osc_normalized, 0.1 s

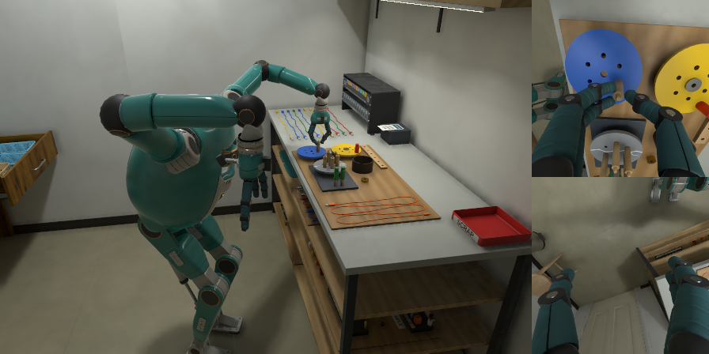R 367 -485 296, 0 0 -100, 0 100 0, 126, tips 0 -75 146, 12 74 147, -12 74 147. L 425 490 91, -1 -1 -100, 93 36 -1, 12, tips 0 14 145, 12 -14 146, -12 -15 146. Base. Camera 592 -1274 785, -21 87 -45, 97 22 -2

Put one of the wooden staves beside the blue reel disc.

[0.000, 0.000, 0.000, 0.000, 0.000, 0.000, -1.00, 0.000, 0.000, 0.000, 0.000, 0.000, 0.000, 0.000, 0.000, 0.000, 0.008, -0.020, 0.106, 0.000, -0.001, 0.010, 0.74, 0.000, 0.000, 0.000, 0.000, 0.000, 0.000, 0.000, 0.000, 0.000, 0.000, 0.000, 0.000]
